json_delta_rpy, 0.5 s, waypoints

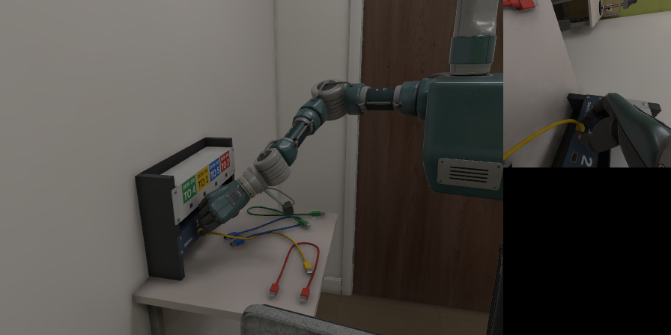R 572 212 89, 74 7 -67, -6 100 3, 6, tips 19 30 125, 19 57 126, 7 45 63, -10 43 56, -22 42 51. Base. Camera 35 881 503, 49 -82 -30, -87 -50 -4

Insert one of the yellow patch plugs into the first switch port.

{"arm": {"position": {"x": -29.1, "y": -14.0, "z": 28.2}, "rotation": {"roll": -0.2, "pitch": -0.1, "yaw": 5.6}, "grip": 0.19, "thumb": {"thumb_x": -3.2, "thumb_y": -7.6, "thumb_z": -1.5}, "index": {"index_x": -2.2, "index_y": 11.9, "index_z": -0.7}, "middle": {"middle_x": 0.0, "middle_y": -1.0, "middle_z": 7.0}, "ring": {"ring_x": 1.0, "ring_y": -3.0, "ring_z": 4.0}, "little": {"little_x": 1.0, "little_y": -2.0, "little_z": 3.0}}, "base": {"forward": 0.3, "left": -0.1, "turn_left": 0.1}}
